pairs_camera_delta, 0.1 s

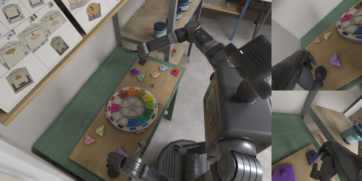R 44 -219 1352, 6 58 82, 1 -82 58, 14, tips 18 26 107, 17 67 107, 7 44 74, -10 40 66, -22 39 59. L -81 352 914, 6 58 81, 87 37 -32, 14, tips 17 -27 106, 17 -68 108, 6 -44 74, -10 -40 66, -21 -39 59. Base. Camera 1051, -6 -57 -82

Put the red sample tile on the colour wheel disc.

R: position x=+6 y=-17 z=+28 rotation rx=+0.8 ry=+4.3 rz=+6.2 grip=-1 thumb thumb_x=+0 thumb_y=+0 thumb_z=+0 index index_x=+0 index_y=+0 index_z=+0 middle middle_x=+0 middle_y=+0 middle_z=-1 ring ring_x=+0 ring_y=+0 ring_z=+0 little little_x=+0 little_y=+0 little_z=+0 | L: position x=+0 y=+0 z=+0 grip=+1 thumb thumb_x=+0 thumb_y=+0 thumb_z=+0 index index_x=+0 index_y=-1 index_z=-1 middle middle_x=+0 middle_y=+0 middle_z=+0 ring ring_x=+0 ring_y=+0 ring_z=+0 little little_x=+0 little_y=+0 little_z=+0 | base forward=+0 left=+0 turn_left=+0.0
